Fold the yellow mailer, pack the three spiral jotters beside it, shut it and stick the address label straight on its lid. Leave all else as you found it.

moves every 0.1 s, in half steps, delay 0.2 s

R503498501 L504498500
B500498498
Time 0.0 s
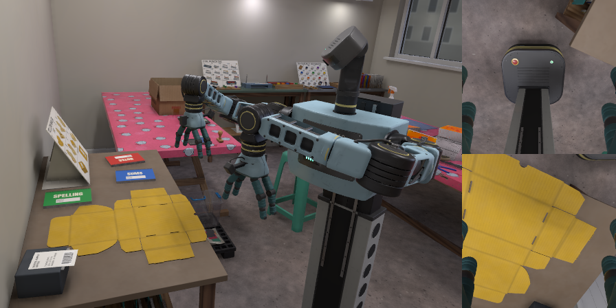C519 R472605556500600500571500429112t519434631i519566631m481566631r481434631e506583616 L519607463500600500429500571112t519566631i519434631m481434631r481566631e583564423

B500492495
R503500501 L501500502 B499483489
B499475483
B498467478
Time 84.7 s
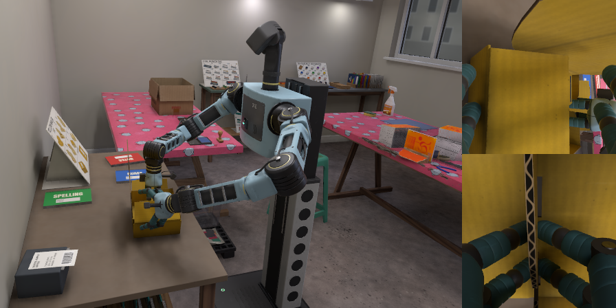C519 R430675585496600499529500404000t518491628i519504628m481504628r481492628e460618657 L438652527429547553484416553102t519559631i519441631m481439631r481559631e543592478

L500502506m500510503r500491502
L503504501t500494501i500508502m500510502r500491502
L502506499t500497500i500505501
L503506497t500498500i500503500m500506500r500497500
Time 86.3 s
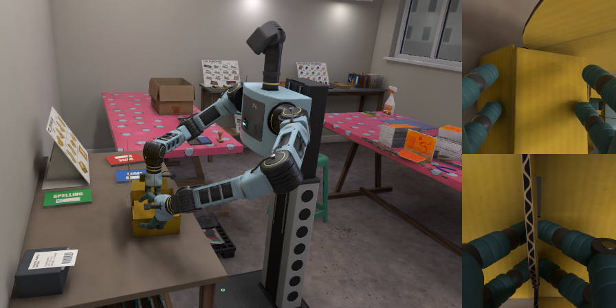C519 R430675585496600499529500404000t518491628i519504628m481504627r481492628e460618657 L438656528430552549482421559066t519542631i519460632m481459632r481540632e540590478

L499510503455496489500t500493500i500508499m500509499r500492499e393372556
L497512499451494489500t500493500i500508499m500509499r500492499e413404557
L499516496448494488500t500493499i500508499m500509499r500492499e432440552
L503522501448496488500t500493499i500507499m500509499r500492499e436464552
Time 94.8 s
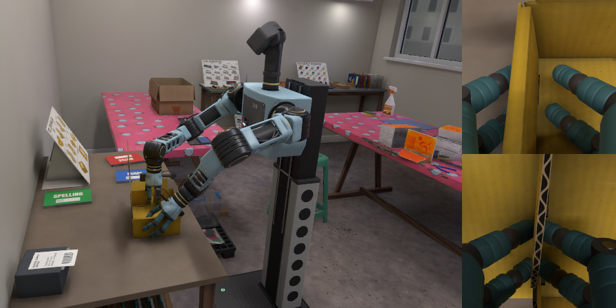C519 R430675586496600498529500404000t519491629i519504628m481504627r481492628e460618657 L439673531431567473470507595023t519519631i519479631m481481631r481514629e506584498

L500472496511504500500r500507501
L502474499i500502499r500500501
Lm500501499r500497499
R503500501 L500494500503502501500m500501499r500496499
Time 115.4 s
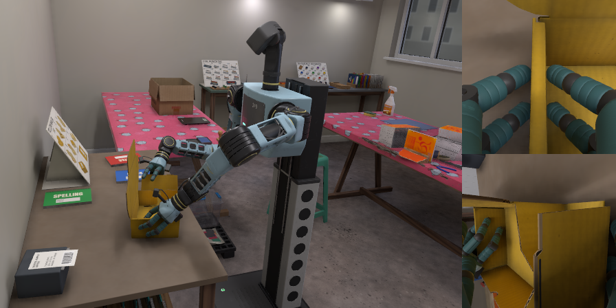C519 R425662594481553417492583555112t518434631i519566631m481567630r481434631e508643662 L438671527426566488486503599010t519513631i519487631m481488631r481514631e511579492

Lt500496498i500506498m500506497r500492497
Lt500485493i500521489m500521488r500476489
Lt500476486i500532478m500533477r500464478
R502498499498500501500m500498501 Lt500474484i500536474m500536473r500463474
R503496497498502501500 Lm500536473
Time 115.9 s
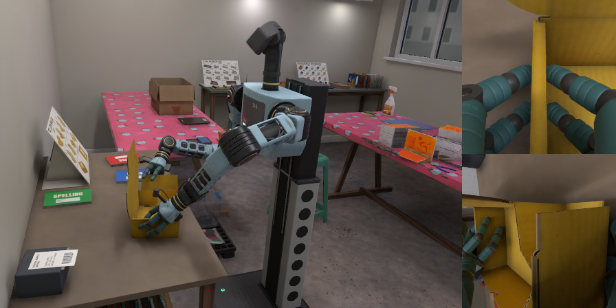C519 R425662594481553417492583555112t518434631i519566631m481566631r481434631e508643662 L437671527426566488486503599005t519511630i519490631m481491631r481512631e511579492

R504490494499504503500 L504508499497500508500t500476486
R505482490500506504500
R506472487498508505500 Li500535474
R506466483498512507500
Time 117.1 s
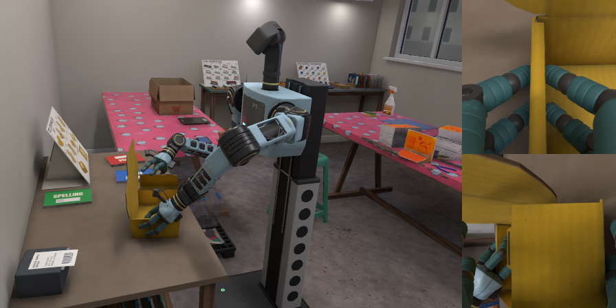C519 R427652586462548421492584554112t518434631i519566631m481568630r481434631e517644657 L437671527426566488486503599003t519509630i519490630m481492630r481511630e511579492

R506494476m500494502
R505496479
R504498483m500494502
R504498488
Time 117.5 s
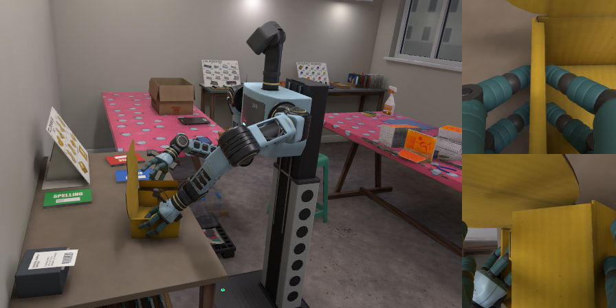C519 R428651582458546422492584554112t518434631i519566631m481567631r481434631e520644653 L437671527426566487486504599003t519509630i519490630m481492630r481510630e511579492

hold
hold
hold
R501500502t500502500i500498500m500497501r500502500
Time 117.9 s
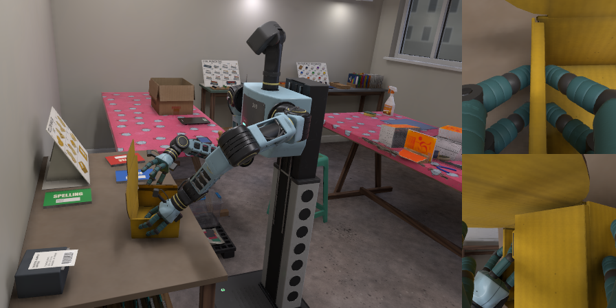C519 R428650581457546422492584554112t518434631i519566631m481566631r481434631e520644652 L437671527426566487486504599003t519509630i519490630m481492630r481510630e511579492

R501502502t500506502i500490503m500490503r500510503
R501504504t500506502r500510503
R501504504t500505502i500491503m500490503r500509503
R501506504m500492502r500505501
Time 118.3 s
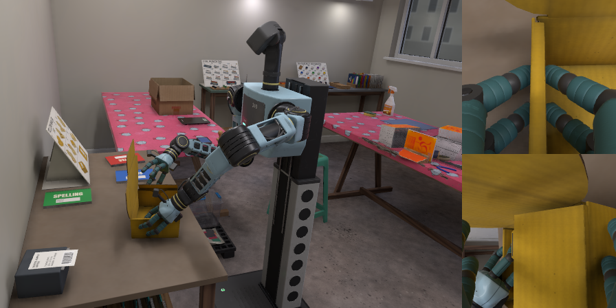C519 R428651581458546422492584554108t518437632i519562632m481564632r481438632e520644652 L437671527426566487486504599003t519509630i519490630m481492630r481510630e511579492

R501506504t500502500
R501506502
R499506503i500499500m500495501r500501500
R499506503t500501500i500499500m500495501r500501500
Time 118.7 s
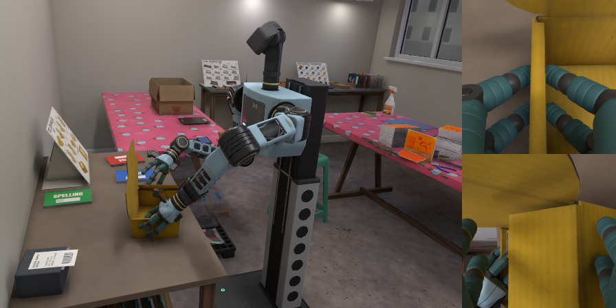C519 R428652582458546422492584554098t518441633i519556634m481559633r481445634e521644653 L437671527426566487486504599003t519509630i519490630m481492630r481510630e511579492

R500506504i500498500m500495501r500501500
R501506504r500501500
R501506504t500501500m500496501r500501500
R501506504
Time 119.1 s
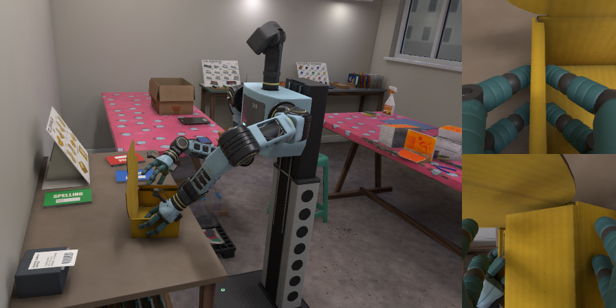C519 R428653582458546422492584554095t518442633i519554635m481557633r481446634e521644653 L437671527426566487486504599003t519509630i519490630m481492630r481510630e511579492

R500506504r500501500
R499506503i500499499m500498500
R501508502502500499500m500498500
R500508500506500500500t500501500m500498500
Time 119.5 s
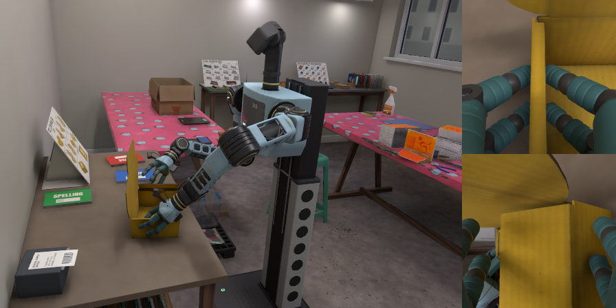C519 R428654583458546422492584554094t518443633i519553635m481555634r481447634e521644654 L437671527426566487486504599003t519509630i519490630m481492630r481510630e511579492

R501508497511500502500m500498500r500501500
R502508495520500503500
R503508490530500506500t500501500i500499500m500498500
R502508489536500505500r500501499
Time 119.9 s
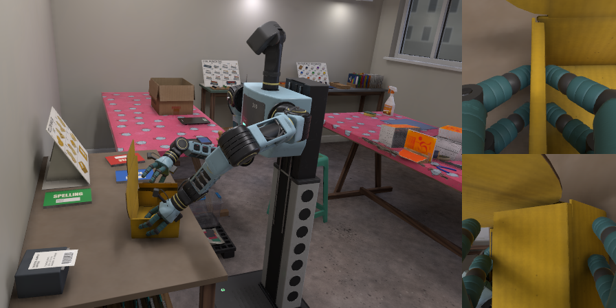C519 R428655583457549424492581558092t518444633i519552634m481553634r481447634e521644654 L437671527426566487486504599003t519509630i519490630m481492630r481510630e511579492

R503510490541500506500
R503512490543502507500t500501499i500499500m500498500r500501499 Lt499477487i500536473m500536472
R503514490545502511500m500497500r500501500
R503518490545504513500t500502500i500498500m500496500r500502500
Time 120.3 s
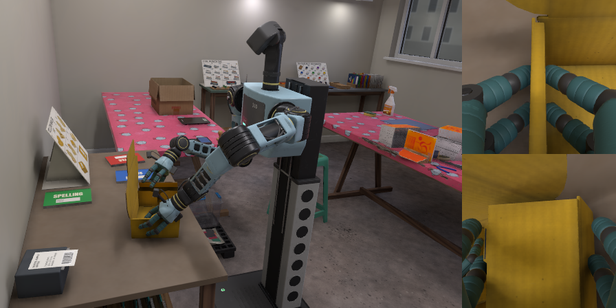C519 R428657582456563436489567573090t518445633i519551634m481553633r481449634e518644651 L437671527426566487486504599003t519509630i519490630m481492630r481510630e511579492

R503520492545504513500t500504500i500495500m500493500r500505500
R503524492546504514500t500505500i500493500m500492500r500507500e485498482
R504526494545504517500t500505500i500492500m500491500r500508500e486498486
R505528496544504520500t500506500i500490500m500490500r500509500e491500488
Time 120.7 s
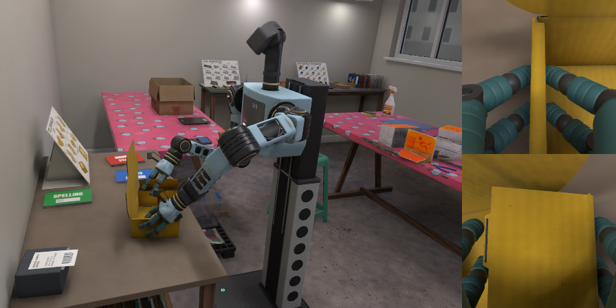C519 R428661581450574456487544589085t518448633i519549634m481550633r481451633e516644647 L437671527426566487486504599003t518509630i519490630m481492630r481510630e511579492

R507528495542504520500t500508499i500487499m500489499r500510499e496500489
R507526495538502522500t500508499i500486499m500488499r500511499
R509524496533502524500t500507499i500485499m500489499r500510499
R510520498526500522500t500505500i500485499m500490500r500509499
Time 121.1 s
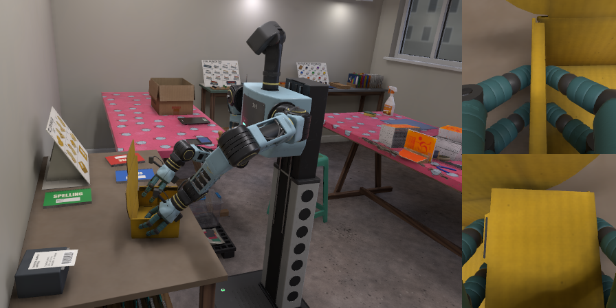C519 R428665581440577477487518597073t518456632i519545633m481540633r481460633e514644645 L437671527426566487486504599003t518509630i519490630m481492630r481510630e511579492

R509518501519500523500t500504500i500484499m500491500r500508499
R507516502514500520500t500504500i500485499m500491500r500508500
R507514502508500516500t500505500i500484499m500490500r500508500
R508512499504500511500i500483499m500488500r500509500
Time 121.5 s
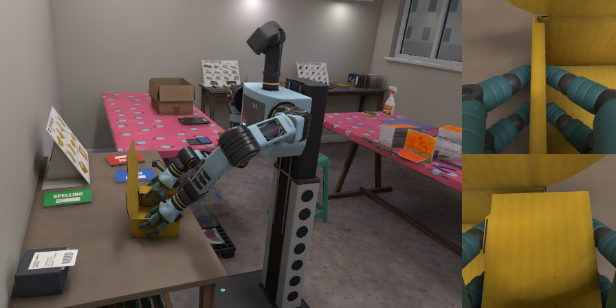C519 R428667582432572490486500599064t518461632i519541633m481536632r481467632e514643644 L438671527426566487486504599003t518510630i519491630m481492630r481510630e511579492

R508512499499500509500t500506500i500481498m500487499r500509499
R506510498494500507500t500507500i500480498m500486499r500510499
R506512500489500506500t500508499i500478497m500486498r500511498
Rt500509499i500477497m500486499r500511499
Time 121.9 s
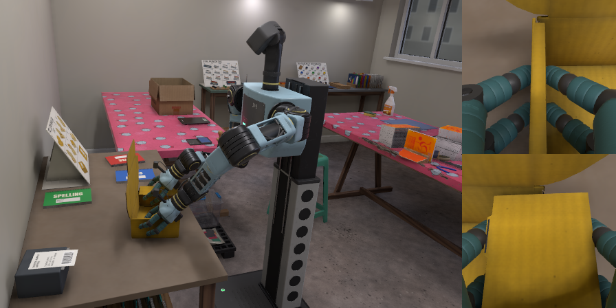C519 R429667583430571493486496599063t518461632i519540633m481533631r481470631e514643644 L438671527426566487487504599003t518510630i519491630m481492630r481510630e511579492

Rt500510499i500476496m500486499r500511499
Rt500510499i500474496m500485499r500511499
R506512498495500508500t501511499i500473495m500484498r500512498
Rt501512499i500471495m500483498r500513498
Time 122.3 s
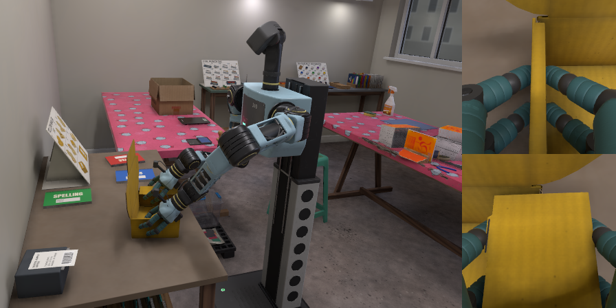C519 R429667583431571491486498599062t518462632i519540633m481530630r481474630e515643645 L438671527426566487487504599003t518510630i519491630m481492630r481510630e511579492

Rt501513498i500470494m500482497r500513497
Rt500514498i500469494m500481497r500514498
Rt500515498i500467493m500480497r500514498
R506508493t500507499i500483498m500490499r500506499
R507502491t500499500i500500501m500501500r500499500
R506496487t500498500i500502500m500502500r500497500
R506492487495502510500t500496500i500503500m500503500r500495501
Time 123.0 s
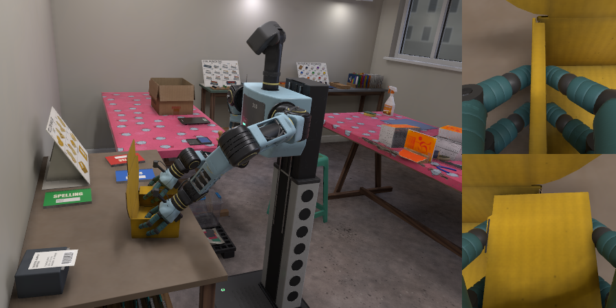C519 R429667583431572491486498599062t518462632i519540632m481529630r481478629e515643645 L438671527426566487487504599003t518510630i519491630m481492630r481510630e511579492

R506488487495502508500t500498500i500500499m500499500r500498500
R504486488494500502500t500497500i500501500m500501500r500497500
R504486488493500498500t500492500i500509500m500513501r500480501
R502484489490500497500i500512499m500515501r500476501
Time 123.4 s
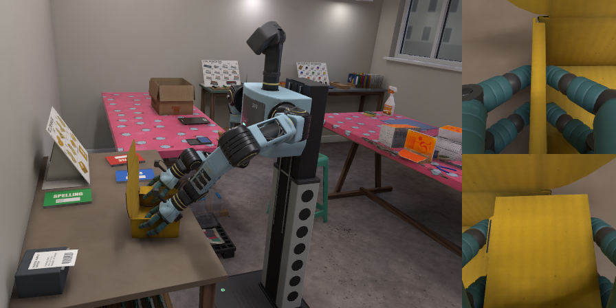C519 R429665581429570491487500599069t518459632i519544632m481535630r481473629e515643644 L438671528426566488487504599003t518510630i519491630m481492630r481511630e511579492

R502486489489500494500t500492500i500512499m500517500r500472500
R502484489486500490500t500497499m500510499r500478498e493498494
R499484487483498489500t500496499i500504499m500509499r500489499
R500484489482498487500i500499499m500506499r500500501
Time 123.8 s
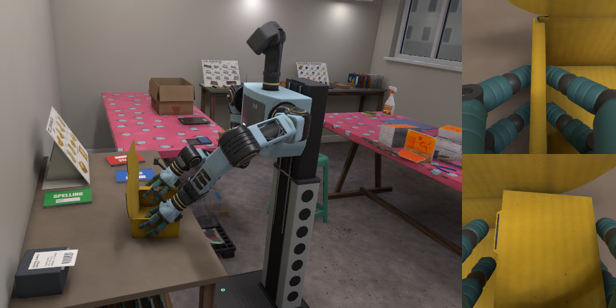C519 R430663579431571487487505599088t518450632i519555632m481551631r481449631e515643643 L438671527426566488487504599003t518510630i519491630m481492630r481510630e511579492

R498482490477498485500t500495500m500508500r500503502
R499480492473498485500m500505500r500503501
R498478494468498484500t500495500i500502500m500506500r500498500
R499478496464496484500m500500501
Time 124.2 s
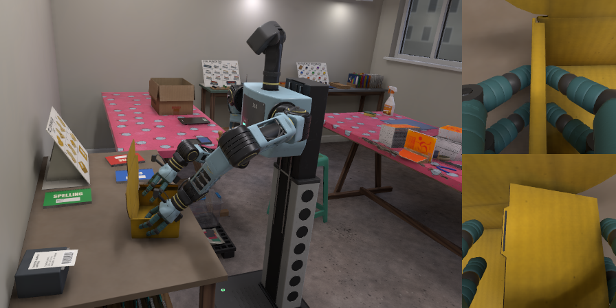C519 R430660577437574478487518597094t518446631i519556631m481560630r481444631e515643642 L438671527426566488487503599003t518510630i519491630m481492630r481511630e511579492

R499480498461496483500t500497500i500503501m500498501r500497500
R497480503458496484500m500496501
R497482510456494485500m500495501 Lt500478488i500536472m500536471
R497482514455494483500i500499500e504504526
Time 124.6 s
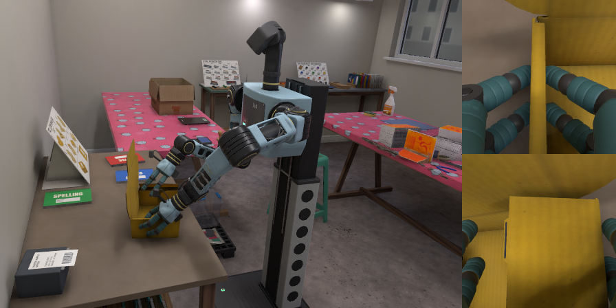C519 R429657576445574461487539591101t518442631i519559631m481563630r481442631e516643641 L438671527426566488486503599003t518510630i519491630m481492630r481510630e511579492

R496486517456494485500m500494501
R496488517456494487500m500494502
R496490519460496490500t500502501i500498501m500493502r500504501
R497494520461498493500t500507501i500492502m500488503r500511502
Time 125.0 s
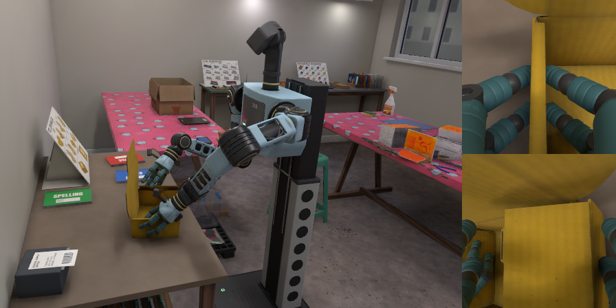C519 R429654577453566441489562577101t518441631i519559631m481562630r481441631e517643645 L438671527426566488486503599003t519510630i519491630m481492630r481511630e511579492

R497498520466500494500i500492502r500510502
R497502520471500496500i500493501r500508501
R498502516475500497500t500503500i500495500m500490501r500505500
R500504511t500503500i500496500m500491501r500504500
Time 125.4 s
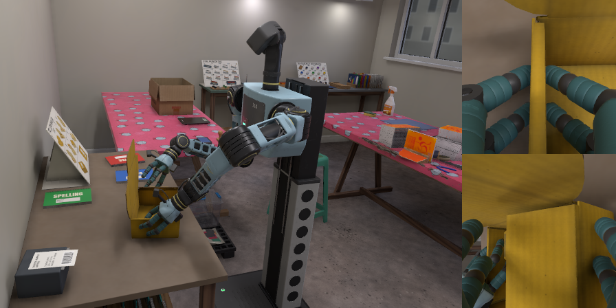C519 R428653580457553427492578562089t518447632i519553633m481557632r481450633e520644650 L438671527426566488487503599003t519510630i519491630m481492630r481511630e511579492

R501504508491502499500t500503500i500496500m500491501r500504500
R500504506t500504500i500496500m500491501r500504500
R500506504r500504500
R499506503498500501500t500503500i500496500m500492500
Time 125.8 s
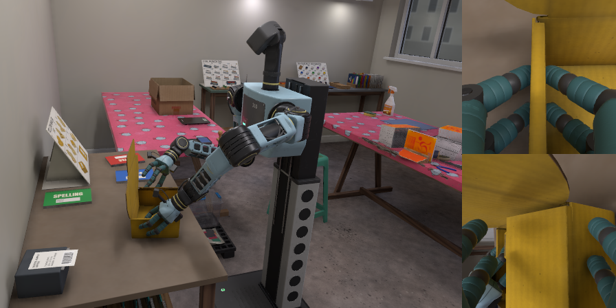C519 R428653582457547423493583555081t518451632i519548633m481552632r481454633e521643652 L438671527426566488486503599003t519510630i519491630m481492630r481511630e511579492

R500506504t500503499i500496499m500492499r500504499
R501506504t500503499i500496499m500492499
R501508504t500504500i500496499m500492500r500504499
R501508504t500506500i500494499m500490500r500506499
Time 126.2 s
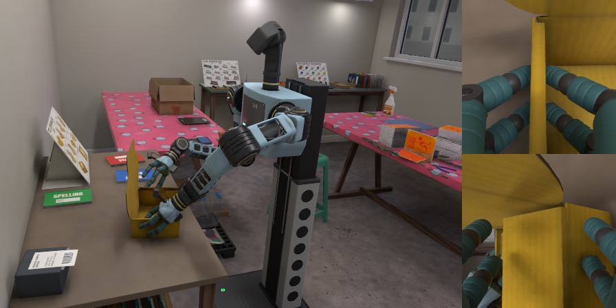C519 R428654583457546422492584554073t518455632i519544633m481547632r481458632e522643652 L438671527426566488486503599003t519510630i519491630m481492630r481511630e511579492

R501506504t500507500i500494499m500490500r500506499
R501506504t500506499i500494499m500490499r500507499
R499506503t500507499i500493499m500489499r500507499
R499506503t500507499i500493499m500488499r500508499
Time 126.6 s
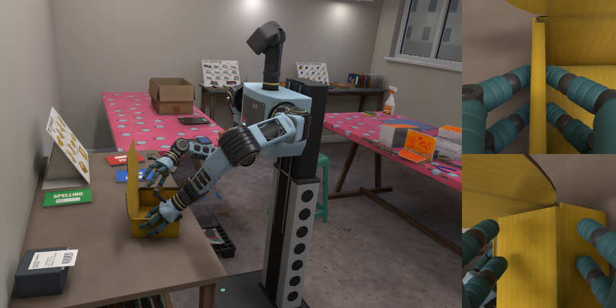C519 R428655584457546422492584554060t518461631i519538632m481541632r481464631e522643653 L438671527426566488487503599003t519510630i519491630m481492630r481511630e511579492

R500506504t500507500i500493499m500488499r500507499
R501506504t500506500i500493499m500488499r500507499
Rt500506499i500493499m500489498r500507499
R501502502t500499501i500502501m500498500r500496501
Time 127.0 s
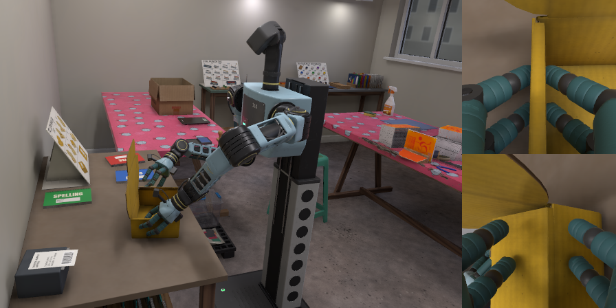C519 R428657585457546422492584554045t518469630i519531630m481534631r481472630e522643654 L438671527426566488487503599003t519510630i519491630m481492630r481511630e511579492

Rt500497501
Ri500504501
hold
hold
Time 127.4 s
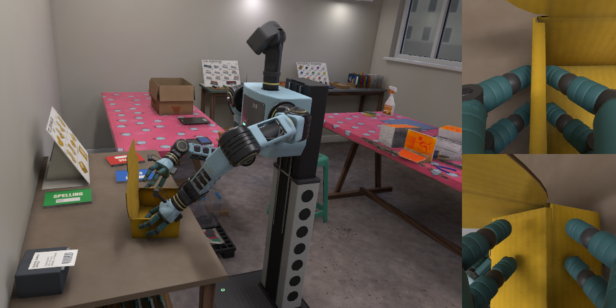C519 R428657585457546422492584554044t518470631i519530631m481532631r481471631e522643654 L438671527426566488487503599003t519510630i519491630m481492630r481511630e511579492

Rm500498500
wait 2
R502500493513500501500
R504500488527500503500m500497500
R504500483538500505500
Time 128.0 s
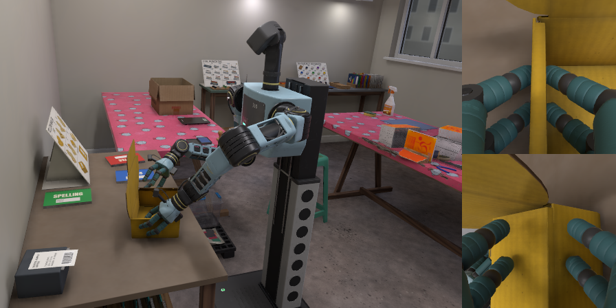C519 R428657585457546423492584554046t518469631i519531631m481532631r481469631e522643654 L438671527426566487486504599003t519510630i519491630m481492630r481511630e511579492

R504502483543500505500
R502502484543500507500m500497500
R502504484543500507500e471502479
R504504483543500507500
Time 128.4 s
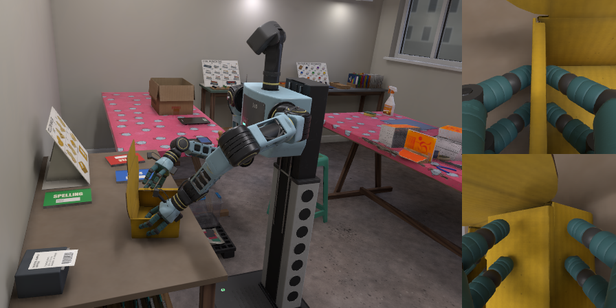C519 R428658583456560434490570571046t518469631i519531631m481531631r481469631e520644651 L438671527426566487486504599003t519510630i519491630m481492630r481511630e511579492

R505506485544502509500t500501500i500499500r500501500
R504508488543504511500t500505499i500493499m500493499r500507499
R505512490542506514500t500507498i500491498m500491498r500509498
R505516492541506517500t500505499r500508499
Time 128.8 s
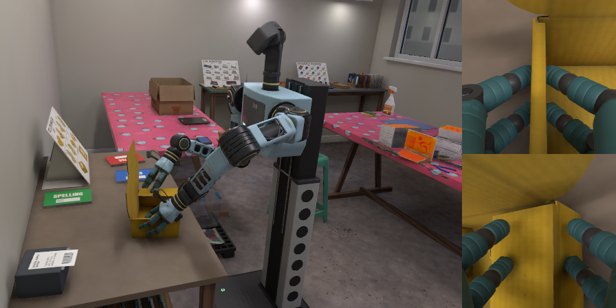C519 R428659581452573451488550586045t518469631i519531631m481531631r481469631e516644647 L438671527426566487486504599003t519510630i519491630m481492630r481511630e511579492

R506520493539504519500i500495499
R506526493539504519500
R505528496538504520500t500501500i500498500m500493499r500505499
R506528498532502522500t500502499i500497499m500493499r500505499e498500505
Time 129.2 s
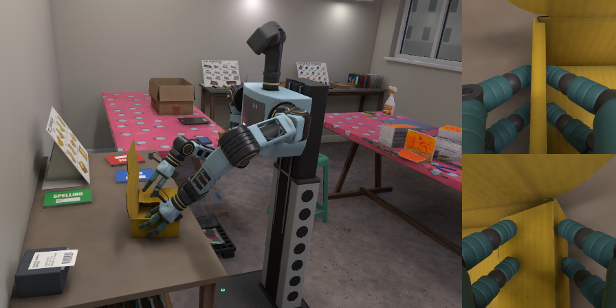C519 R429661581443577471487527595031t518475630i519522629m481526630r481475630e515643644 L438671527426566487486504599003t519510630i519491630m481492630r481511630e511579492

R504528500528502523500t500507499i500492498m500488498r500509498
R506528504523500521500t500508499i500490498m500487498r500510498
R505526507520500518500t500508499i500489498m500487497r500510498
R504522505514500514500t500505499i500490498m500488497r500508498
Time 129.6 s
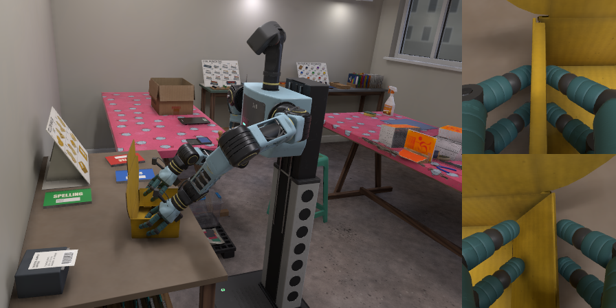C519 R429665581433573486487507599025t518479629i519520629m481522629r481481629e514643644 L438671527426566487486504599003t519510630i519491630m481492630r481511630e511579492

R504520505510500509500t500504499i500490497m500489497r500509498
Rt500503499i500489496m500489496r500510497
Rt500503499i500489496m500489496r500511497
R501514504499500498500i500488495m500489495r500512496
